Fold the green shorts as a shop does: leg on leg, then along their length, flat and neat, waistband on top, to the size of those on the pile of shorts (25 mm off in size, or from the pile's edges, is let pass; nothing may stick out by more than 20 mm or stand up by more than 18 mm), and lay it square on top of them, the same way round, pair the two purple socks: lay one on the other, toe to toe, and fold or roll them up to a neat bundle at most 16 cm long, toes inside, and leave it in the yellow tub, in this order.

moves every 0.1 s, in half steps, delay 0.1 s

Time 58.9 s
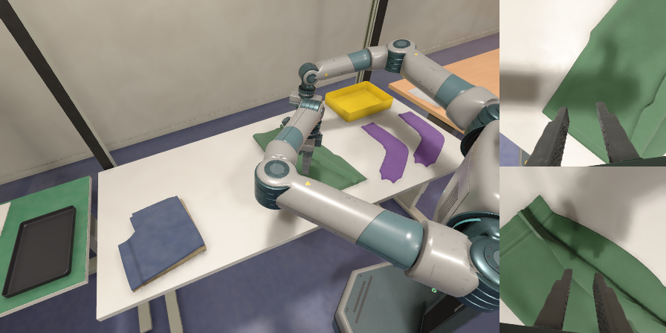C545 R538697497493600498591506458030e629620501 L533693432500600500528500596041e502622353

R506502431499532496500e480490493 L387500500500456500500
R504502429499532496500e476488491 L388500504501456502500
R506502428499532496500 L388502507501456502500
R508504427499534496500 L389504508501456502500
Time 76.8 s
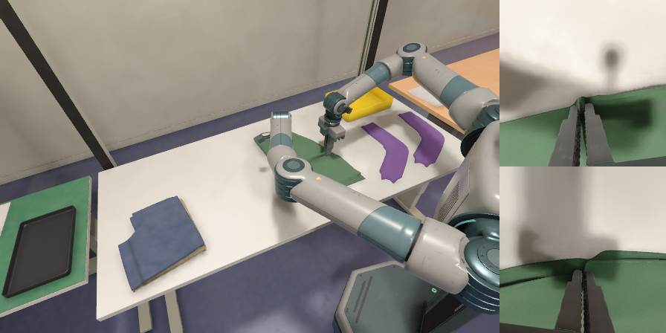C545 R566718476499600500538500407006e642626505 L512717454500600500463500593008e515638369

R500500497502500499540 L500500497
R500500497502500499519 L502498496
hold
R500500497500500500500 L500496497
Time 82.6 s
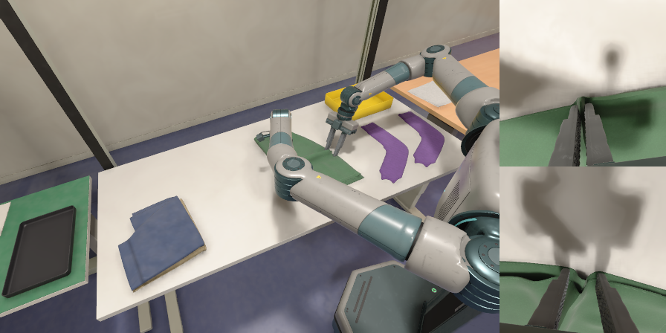C545 R570718478476595482562500421038e667631505 L512716454500600500463500593008e515637369

R500502497502500499490
R500502497500500500490
R500502497500500500490
R502502499500500500491
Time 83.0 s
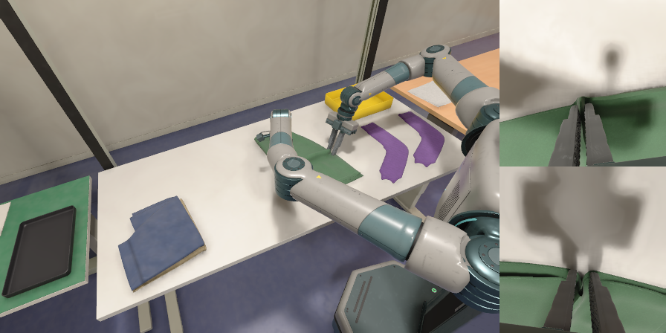C545 R570718478477596482562500421011e666630505 L512716454500600500463500593008e515637369

R502502499500500500494
R502502499500500500495
hold
hold
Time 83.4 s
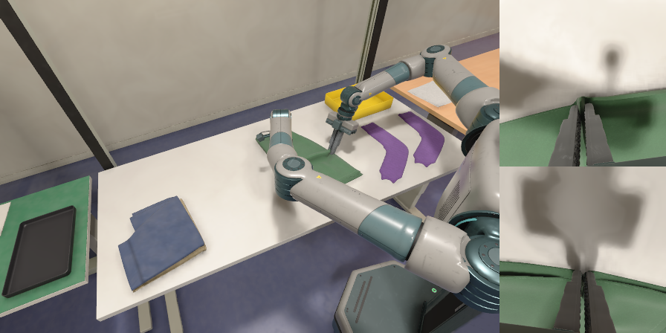C545 R570718478476595482562500421006e667631505 L512716454500600500463500593008e515637369

hold
R503502498502500499490
hold
hold
hold
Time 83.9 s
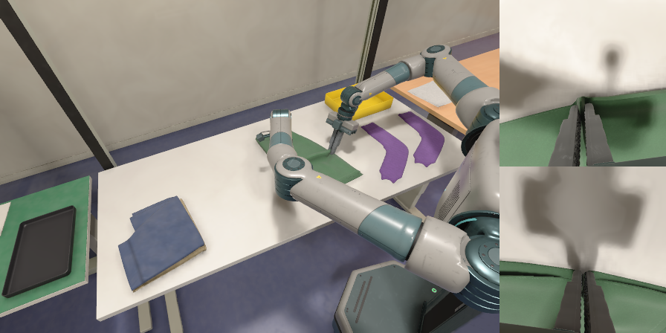C545 R570718478476595482562501421005e667631505 L512716454500600500463500593008e515637369

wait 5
R502496499500502497500 L500494497
R503488498502504496500 L500490497
R503474498502508496500 L500484497
R504462495502512496500 L500476497
R502452496502514496500 L500470497
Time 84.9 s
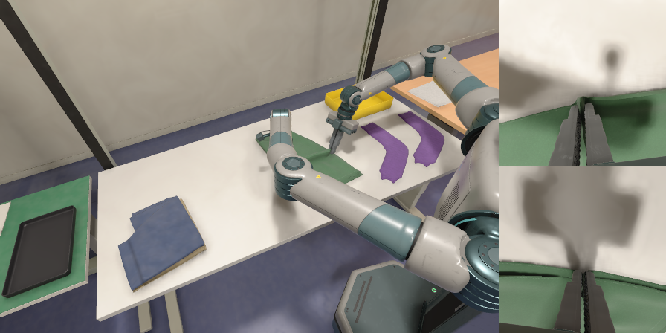C545 R570717478477596483560500420005e667630505 L512715454500600500463500593008e515636369

R503448498504514495500e494474499 L500462497e502492503
R503446498504514495500 L500458497e502474503
R503446498502514493500 L500454497e502472503
R502444496502514493500 L499450496
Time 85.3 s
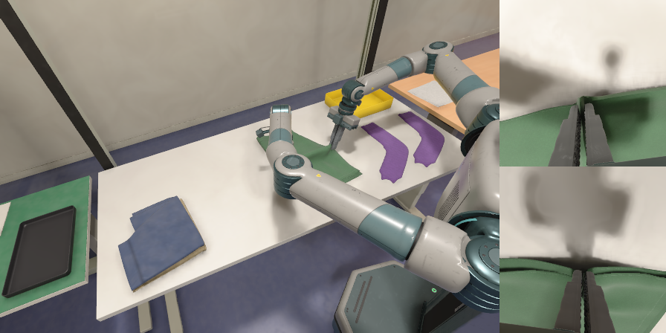C545 R571709478478596486554500416005e667626505 L512710454500600500463500593008e514634369

R502446496502514493500 L502448496
R500446497504514495500 L500442497
R500448497504514495500 L500442497
R502456499502512496500 L500448497
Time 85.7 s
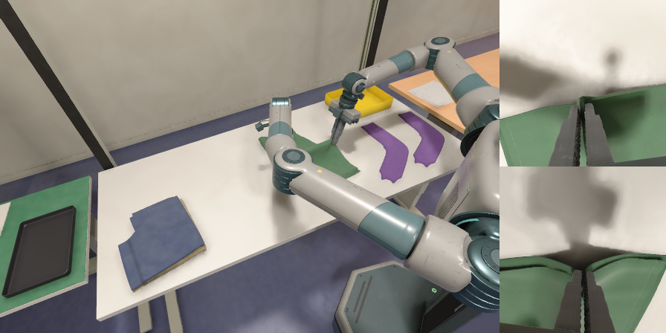C545 R571701477480597489547500412005e666622505 L512702454500600500463500593008e514628369

R502466499 L499458496
hold
R500490497502502499500 L500484497
hold
